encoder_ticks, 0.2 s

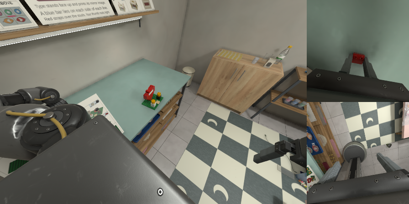R joints 125 30 -86 139 -79 36 -156, 346 -154 350, 0 0 -100, 0 -100 0, 110. L joints 87 125 -118 105 -61 -19 10, 32 724 18, -11 18 -98, 85 52 0, 31. Torso joints 747. Base. Head 40 47. Camera 111 75 644, 52 43 -74, 64 -77 1
3473,2393,1070,3629,1154,2454,270,110,3035,3469,701,3244,1353,1835,2161,31,747,0,0,2048,2503,2582

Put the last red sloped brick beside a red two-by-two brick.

3473,2393,1070,3629,1154,2454,270,110,3035,3469,700,3244,1354,1835,2160,0,747,0,0,2048,2503,2582
